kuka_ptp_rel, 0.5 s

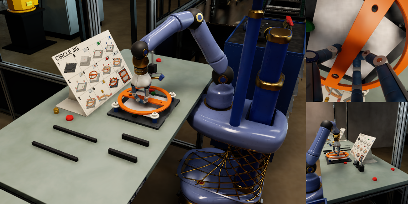R joints -16 27 50 92 -22 74 -21, 342 355 55, -1 -4 -100, -1 100 -4, 19, tips 0 -42 146, 6 2 146, -4 2 146. Torso joints 377. Base. Camera -186 1346 747, 37 -77 -53, -90 -43 0

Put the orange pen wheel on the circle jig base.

PTP_REL {A1 -0.03, A2 0.07, A3 -0.06, A4 0.10, A5 -0.05, A6 -0.16, A7 0.03}
GRIP(23.2)
SET_thumb({thumb_x 0.0, thumb_y -34.0, thumb_z 10.0})
SET_index({index_x 36.4, index_y 19.0, index_z 31.7})
SET_middle({middle_x -36.7, middle_y 20.2, middle_z 33.7})
